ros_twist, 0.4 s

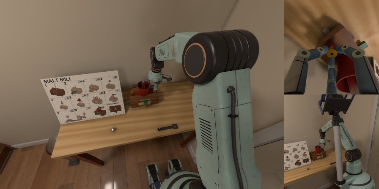R 529 19 922, 0 0 -100, -35 94 0, 19, tips 0 -17 146, 16 9 146, -15 8 146. Base. Camera 51 196 1458, 62 -12 -77, -19 -98 0

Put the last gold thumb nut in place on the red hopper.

twist: {linear: {x: 0.000, y: -0.002, z: -0.016}, angular: {x: 0.00, y: 0.00, z: 0.00}}
gripper: {position: 0.004}
thumb: {thumb_x: 0.000, thumb_y: 0.000, thumb_z: 0.000}
index: {index_x: 0.000, index_y: 0.000, index_z: 0.000}
middle: {middle_x: 0.000, middle_y: 0.000, middle_z: 0.000}
cmd_vel: {linear: {x: 0.000, y: 0.000}, angular: {z: 0.000}}
